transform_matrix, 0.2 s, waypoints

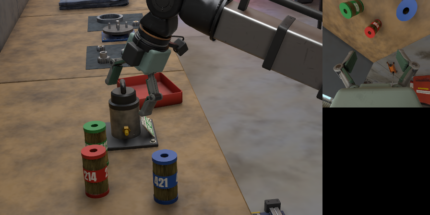R 382 600 242, 16 39 -91, -74 -56 -37, 96. Base. Camera -599 632 646, 91 -9 -40, -12 -99 -3
matrix: 0.654 -0.738 0.165 0.382 -0.731 -0.561 0.387 0.600 -0.193 -0.374 -0.907 0.242; gripper: 0.096
base: 0.000 0.000 0.000

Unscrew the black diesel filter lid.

matrix: 0.106 -0.981 0.161 0.426 -0.947 -0.050 0.318 0.600 -0.304 -0.186 -0.934 0.234
